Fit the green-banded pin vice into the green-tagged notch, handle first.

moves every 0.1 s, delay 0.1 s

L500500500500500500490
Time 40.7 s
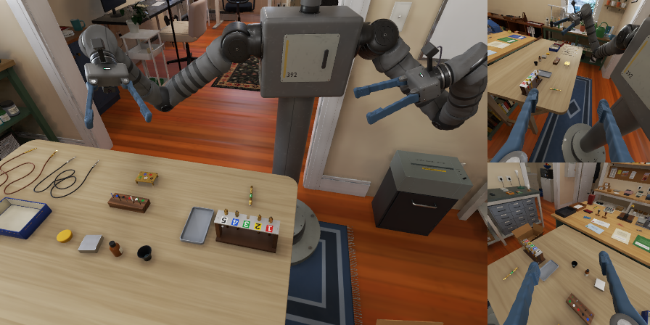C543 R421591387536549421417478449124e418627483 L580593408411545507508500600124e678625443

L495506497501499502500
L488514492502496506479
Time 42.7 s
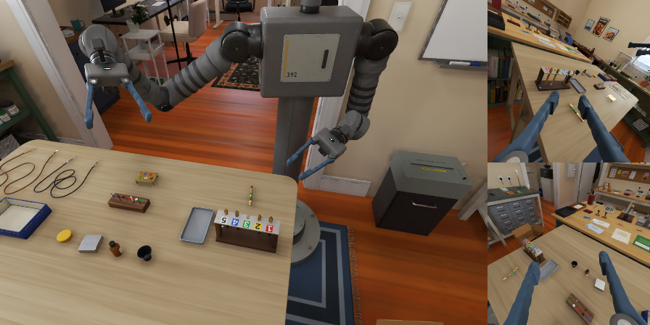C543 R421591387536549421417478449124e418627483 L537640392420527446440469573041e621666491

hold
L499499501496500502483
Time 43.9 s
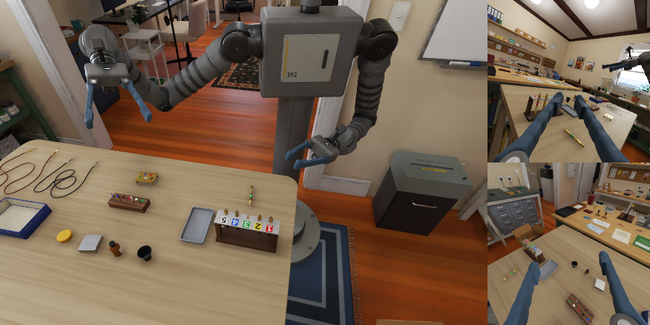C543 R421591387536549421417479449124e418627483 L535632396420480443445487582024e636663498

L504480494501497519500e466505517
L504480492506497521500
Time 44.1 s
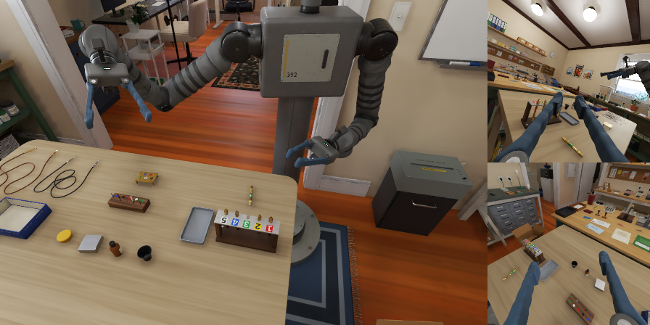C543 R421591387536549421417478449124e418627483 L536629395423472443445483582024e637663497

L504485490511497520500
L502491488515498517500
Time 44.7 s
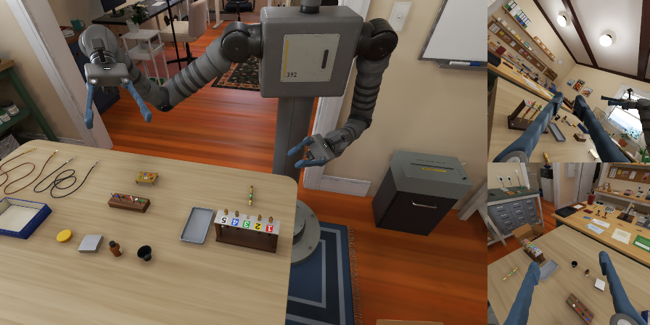C543 R421591387536549421417478449124e418627483 L535625389432468434454449573024e630664497

L493516489514507494500
L491520490515507489500
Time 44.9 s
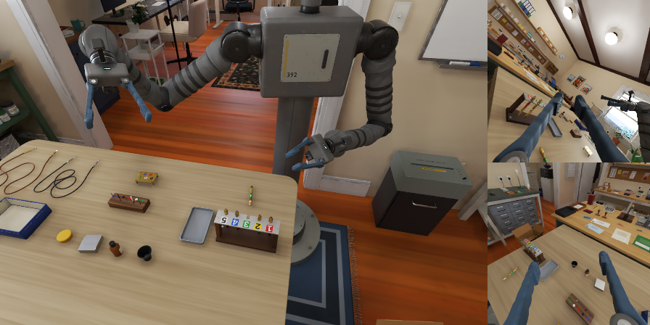C543 R421591387536549421417478449124e418627483 L533628387428476435457442569024e650658473

L488522491516506485500
L486523493516505482500
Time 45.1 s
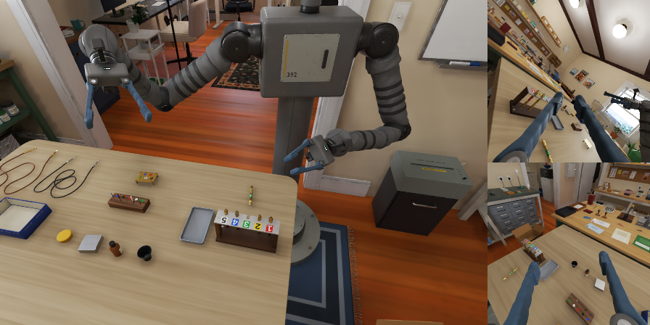C543 R421591387536549421417478449124e418627483 L532630386425484436456440567024e654655465

L485523495516503481500
L485522497516502480500
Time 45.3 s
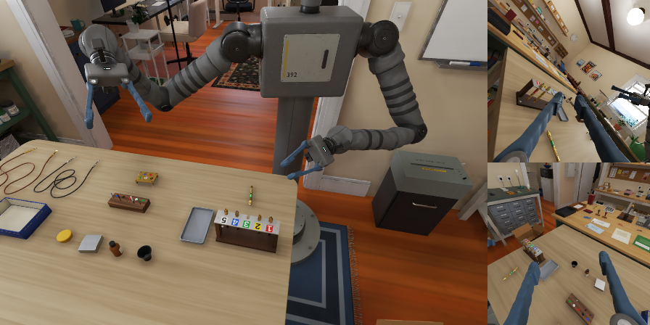C543 R421591387536549421417478449124e418627483 L529635384422501437450439561024e660644446

L484521498516501480500
L484519500516500479500
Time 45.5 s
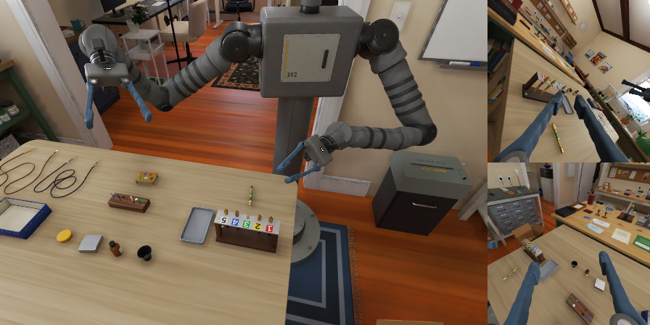C543 R421591387536549421417478449124e418627483 L526638383423515438443440556024e659638436

L484519501515499479500
L483518502514498479500
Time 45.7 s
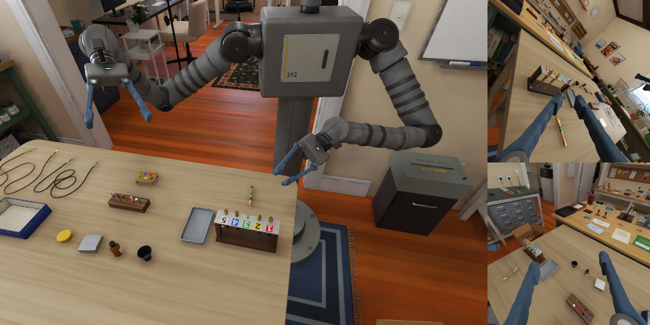C543 R421591387536549421417478449124e418627483 L524640383425526439438441552024e657636432

L483519503514497479500
L483518504513496478500
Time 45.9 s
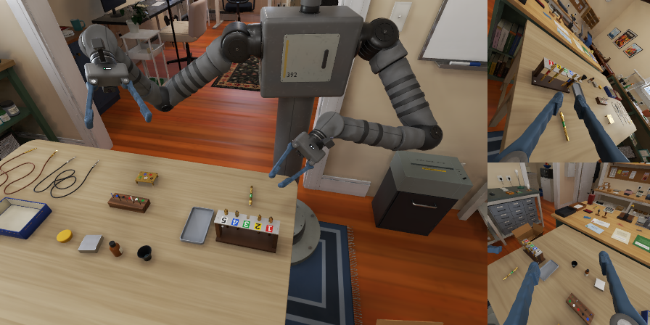C543 R421591387536549421417478449124e418627483 L521644384431542441428447545024e648632422

L483518505512495478500
L483518505511493478500
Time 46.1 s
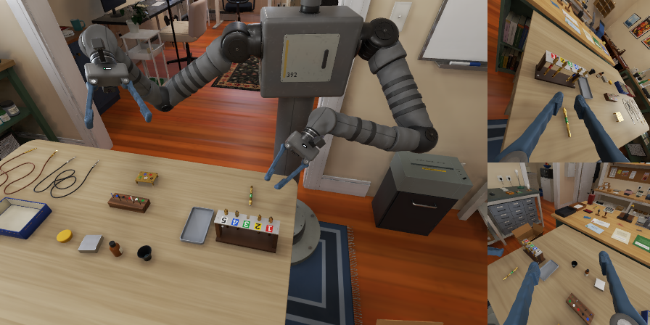C543 R421591387536549421417478449124e418627483 L518648384439555443421453540024e639630417

L483519506510492478500
L483519507509491478500
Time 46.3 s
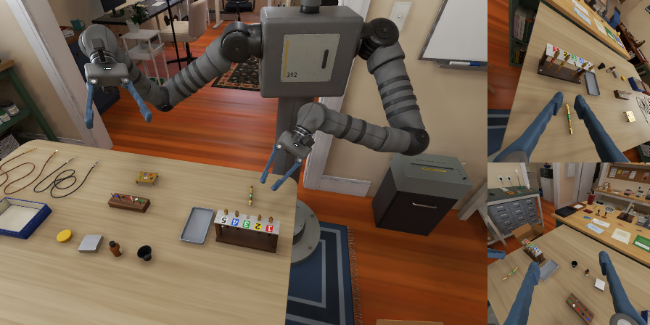C543 R421591387536549421417478449124e418627483 L516650385446563444416459535024e634630415

L482518508508490479500
L482518508506489479500
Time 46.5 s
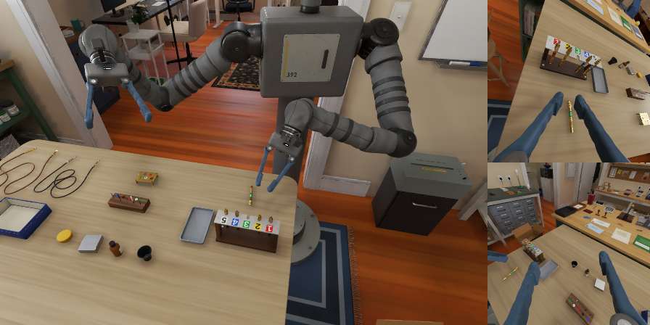C543 R421591387536549421417478449124e418627483 L512654387461574445408471527024e617630412

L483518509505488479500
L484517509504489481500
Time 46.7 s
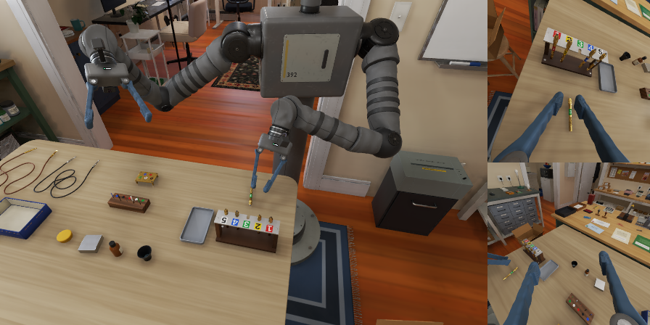C543 R421591387536549421417478449124e418627483 L509657388474579445404482520024e605630412

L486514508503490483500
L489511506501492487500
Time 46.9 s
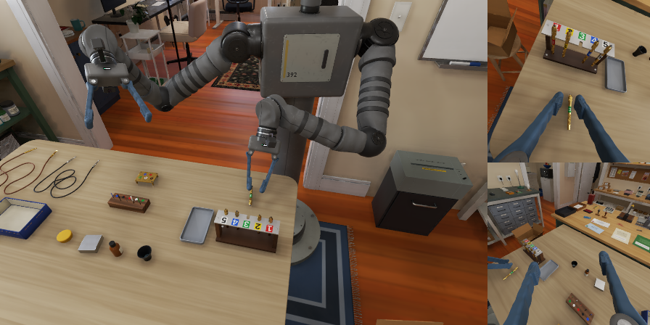C543 R421591387536549421417478449124e418627483 L507660389483582446402490515024e600630413

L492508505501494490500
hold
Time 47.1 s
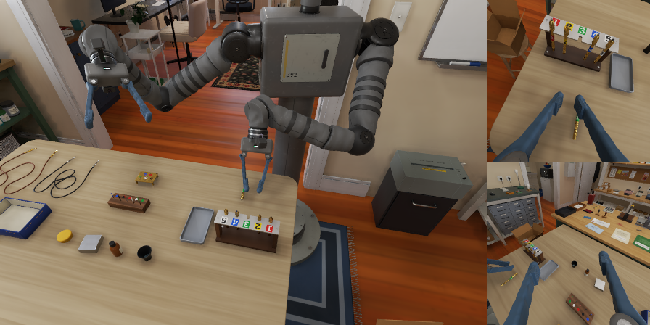C543 R421591387536549421417478449124e418627483 L505662391494584446400499509024e589630416

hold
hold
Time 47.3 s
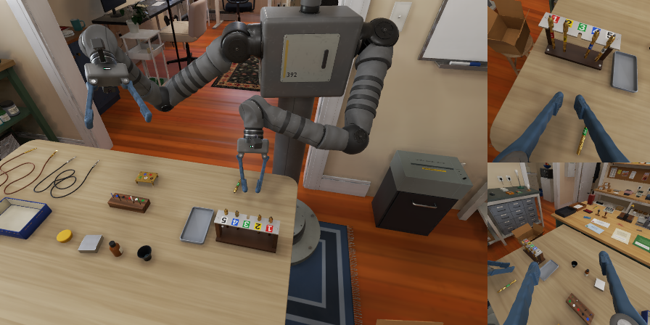C543 R421591387536549421417478449124e418627483 L504662391496584446400501508024e587630417

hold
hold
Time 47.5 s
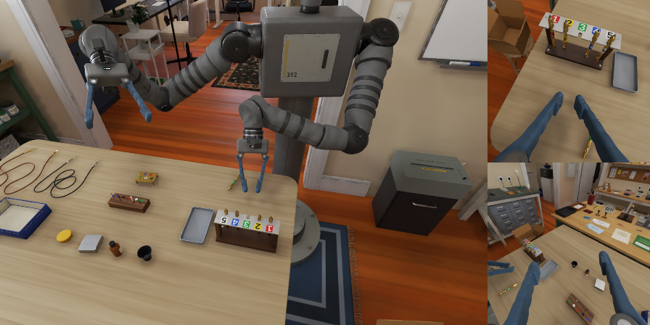C543 R421591387536549421417478449124e418627483 L504662391496584446400501508024e587630417

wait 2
L494500505500503500500
L489500510500507500500
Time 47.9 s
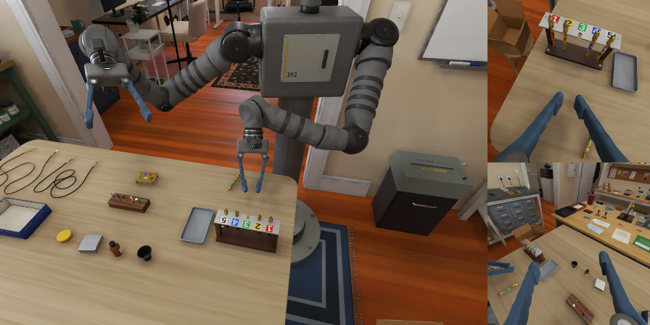C543 R421591387536549421417478449124e418627483 L504662391496584446400501508024e587630417

L481499517500513500500
L477500521500516500500
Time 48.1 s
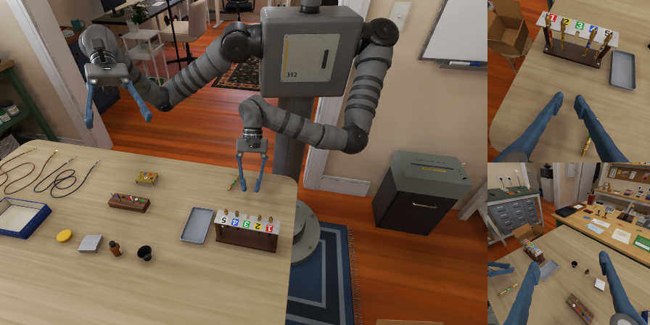C543 R421591387536549421417478449124e418627483 L502662393493584446401501513024e586629417

L474500524500518500500
L474500524500518500500
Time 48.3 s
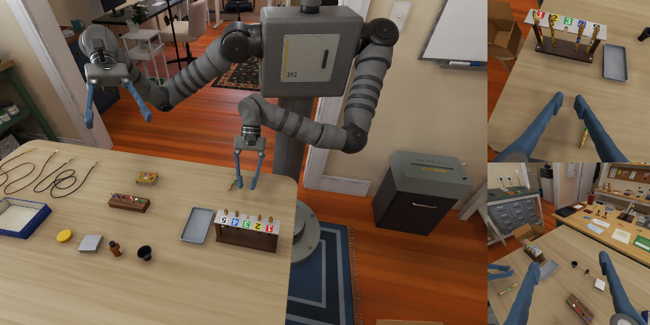C543 R421591387536549421417478449124e418627483 L499662396490584447402501520024e586629417

L476499522500516501500
L480499519500514501500
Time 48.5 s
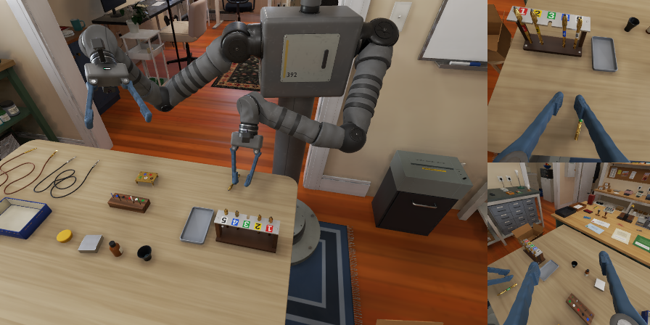C543 R421591387536549421417478449124e418627483 L494662401483584448406501533024e584627417

L484500515500511501500
L488500512500509500500
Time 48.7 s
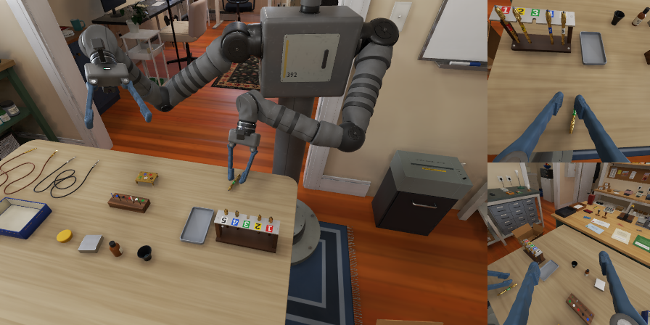C543 R421591387536549421417478449124e418627483 L490662404478584450408501540024e583627417

hold
hold
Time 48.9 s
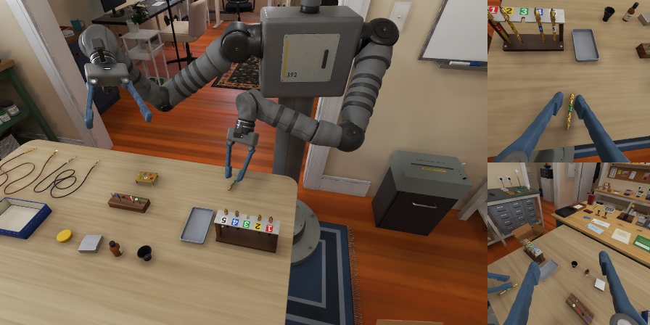C543 R421591387536549421417478449124e418627483 L489662405476584451410500544024e583626417

L499500501
hold
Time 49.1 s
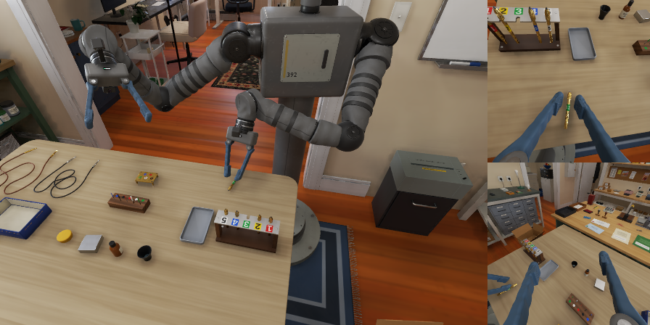C543 R421591387536549421417478449124e418627483 L488662406475584451411501546024e582626417

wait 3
L496512495501499500500
L492523490501497501500
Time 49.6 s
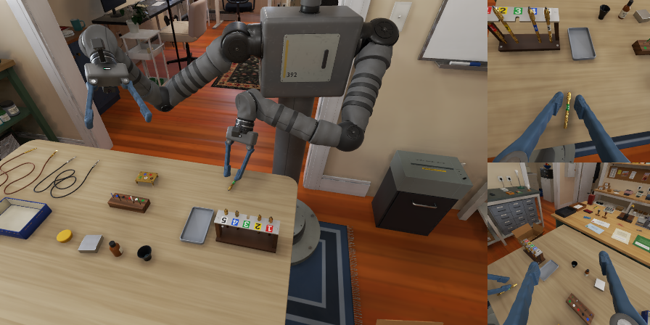C543 R421591387536549421417478449124e418627483 L488662406475584451411501546024e582626417

L491528487
L493524488
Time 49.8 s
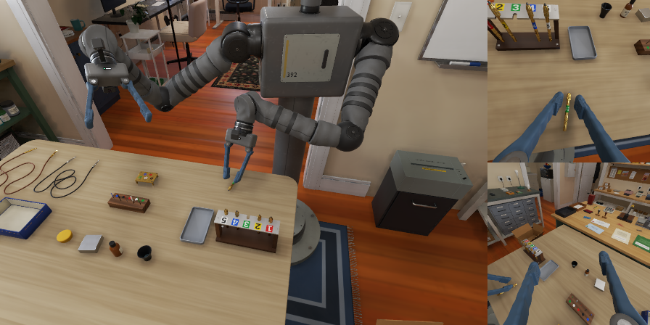C543 R421591387536549421417478449124e418627483 L487665405476584451410500544024e582626417

L496516491
L498510494
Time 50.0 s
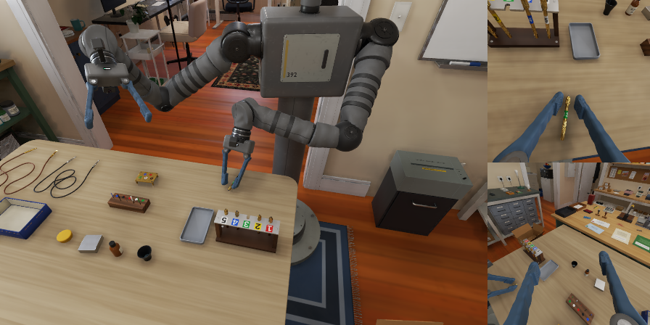C543 R421591387536549421417478449124e418627483 L485670402476584451410500543024e582627418

L499505497
hold
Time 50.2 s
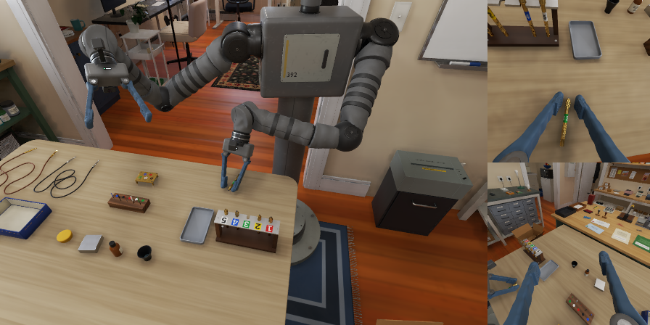C543 R422591387536549421417478449124e418627483 L485671402476584451410500543024e582627417

L499504497500500500490
L499504497500500500490
L499504497500500500490
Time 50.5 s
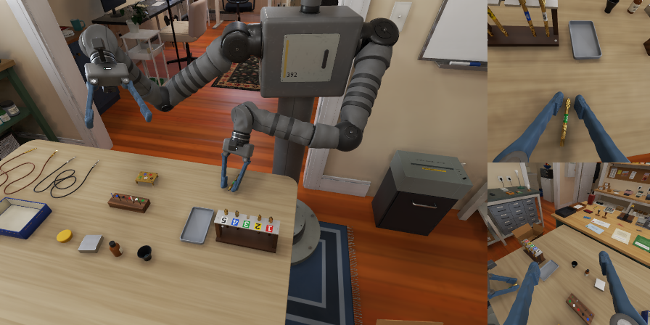C543 R422591387536549421417478449124e418627483 L485671402476584451410500543024e581627417

L499504498500500500480
hold
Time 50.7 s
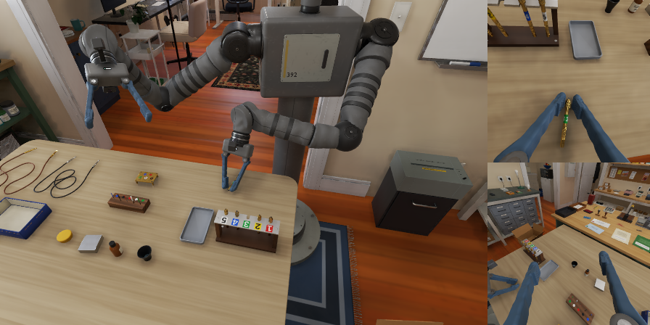C543 R421591387536549421417478449124e418627483 L485672402477584451410500543011e581627417

hold
hold
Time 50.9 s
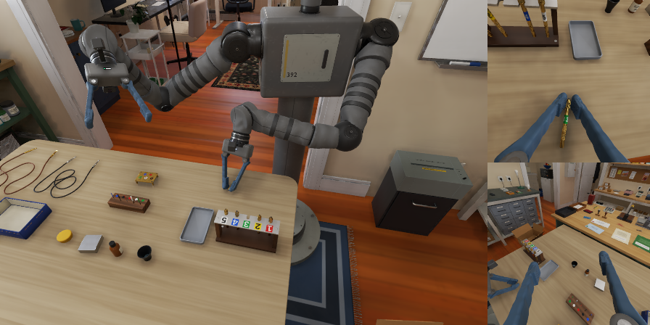C543 R421591387536549421417478449124e418627483 L485672401477584451410500543009e581627417

hold
L500494499498499501500
L501484498496499502500
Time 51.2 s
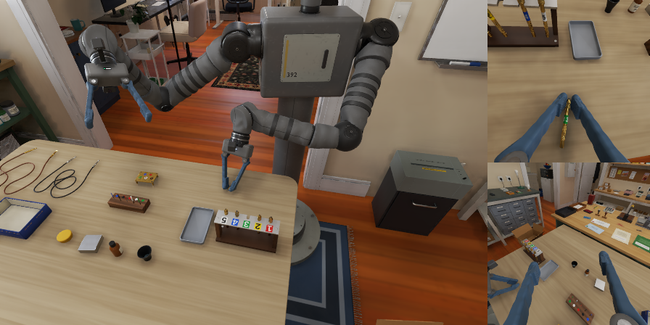C543 R421591387536549421417478449124e418627483 L485672401477584451410500543008e581627417

L502471495490498504500
L503462492485497505500
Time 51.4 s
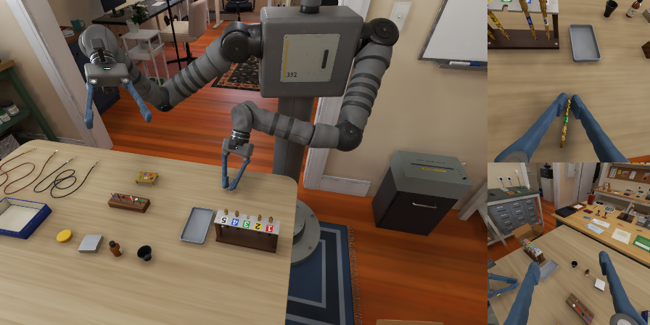C543 R421591387536549421417478449124e418627483 L485667401475581447409500542008e582626417

L504459488481496506500
L506458484479495507500
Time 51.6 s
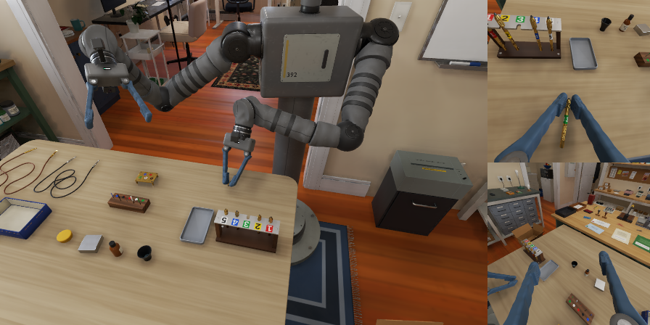C543 R421591387536549421417478449124e418627483 L485660399474575439409501540008e582625416

L509461478478495507500
L512465473478495508500
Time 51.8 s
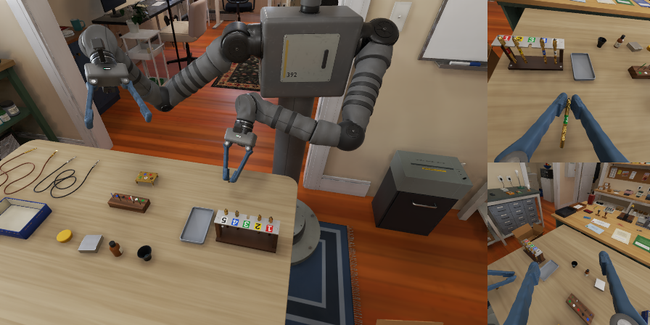C543 R421591387536549421417478449124e418627483 L487654396472565429407502538008e583624415

L515471468478495508500
L517477464478495508500
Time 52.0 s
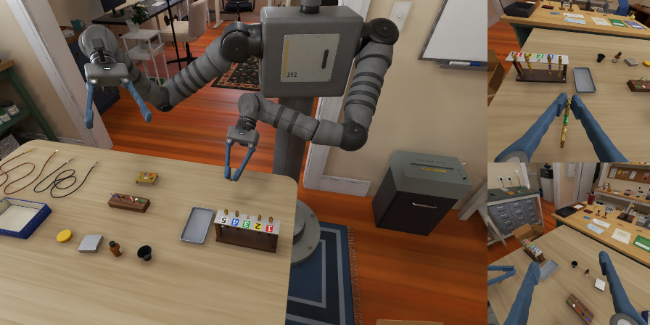C543 R421591387536549421417478449124e418627483 L489648390472554421406502535008e585623413

L518481462478495507500
L519484461478496507500
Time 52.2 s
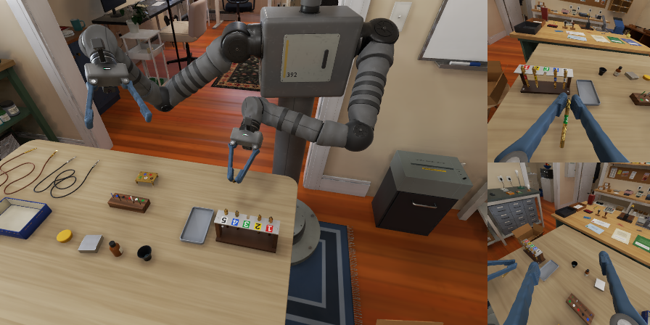C543 R421591387536549421417478449124e418627483 L491645386472545415405502532008e587622412

L519486461478496507500
L520487460478496508500
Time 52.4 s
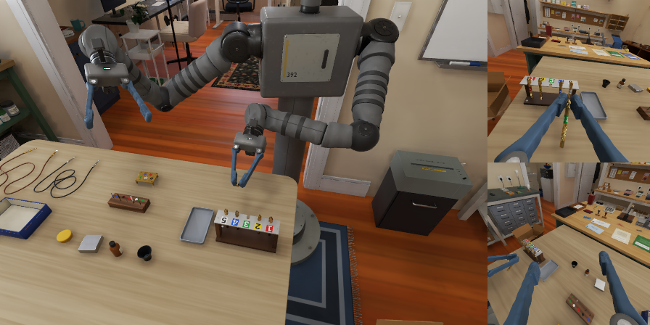C543 R421591387536549421417478449124e418627483 L495642377473529408404502529008e592620409

L518489460478495508500
L516492461479496507500e507492494
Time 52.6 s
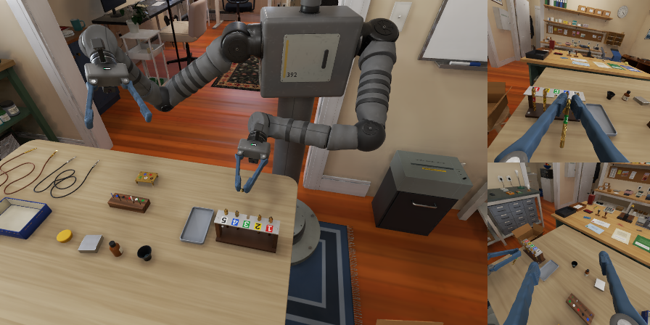C543 R421591387536549421417478449124e418627483 L498641372474519405404501527008e593619408

L511497465481496506500e500495497
L507502469483497506500e495498500
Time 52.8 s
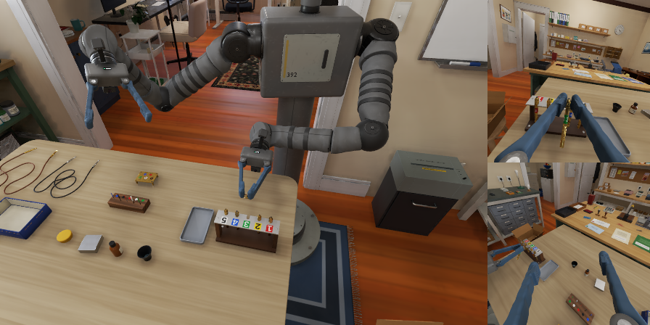C543 R421591387536549421417478449124e418627483 L500639365476506403403500524008e594618407

L502505476487497505500
L499506483491498504500
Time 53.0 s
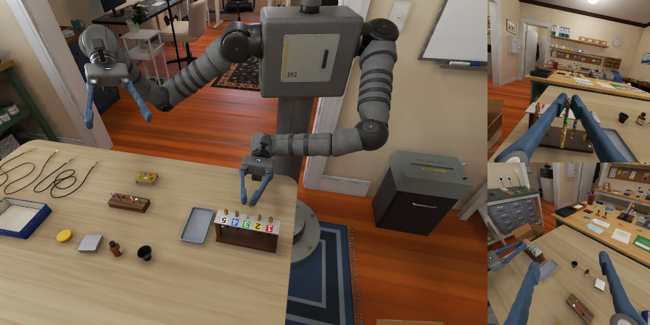C543 R421591387536549421417478449124e418627483 L501640360478495403403499522008e594617407

L499504490495499502500
hold
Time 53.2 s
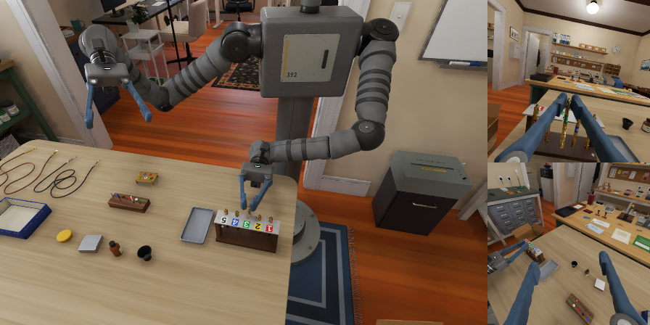C543 R421591387536549421417478449124e418627483 L501641357479490403402498521008e592618408

hold
hold
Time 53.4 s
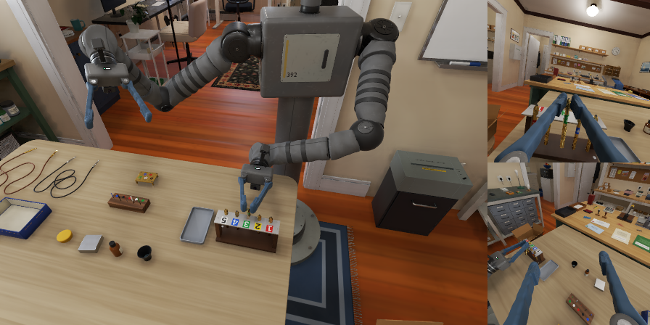C543 R421591387536549421417478449124e418627483 L501641356479489403402497521008e591618408

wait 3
L499501498
L499503496
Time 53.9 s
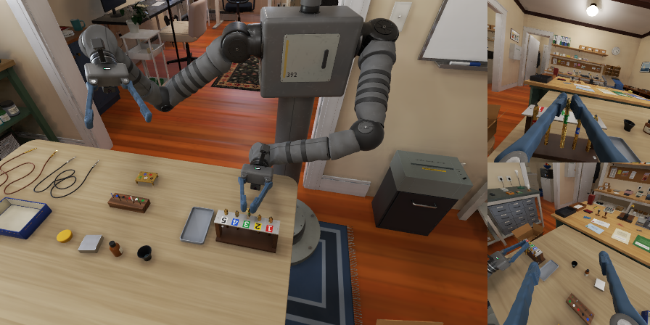C543 R421591387536549421417478449124e418627483 L501641356479489403402498521008e591618408

L499505495
L499507496
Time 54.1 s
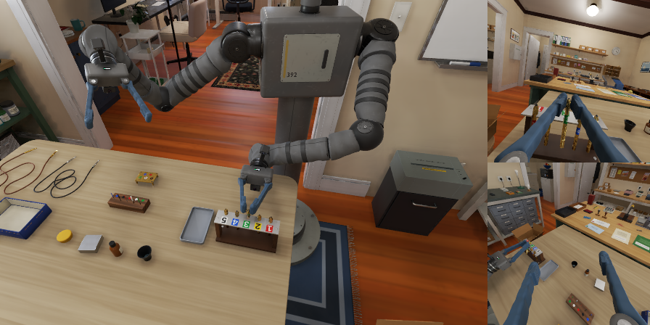C543 R421591387536549421417478449124e418627483 L501642355479489403402498521008e591618408

L499509498
L499511499
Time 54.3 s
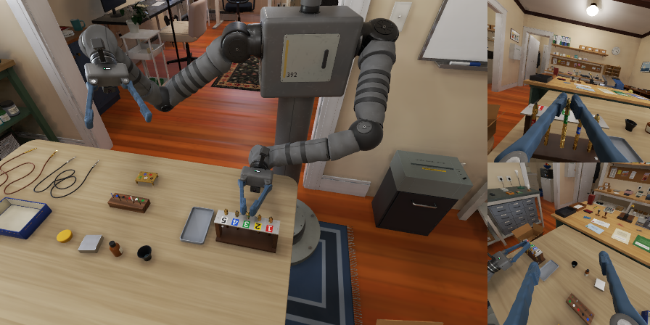C543 R421591387536549421417478449124e418627483 L501643355479488403402498521008e591618408

L500511501
L500510502
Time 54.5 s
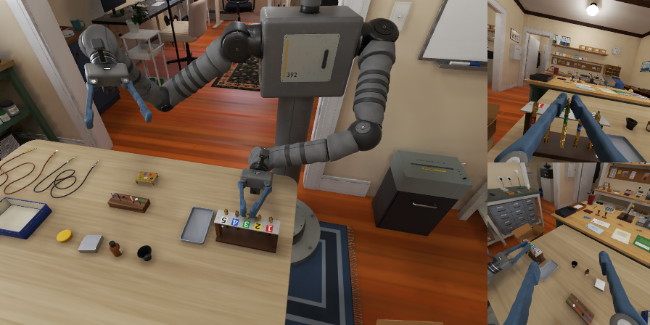C543 R421591387536549421417478449124e418627483 L501645355479489403402498521008e590619409

L500508502
L500506502
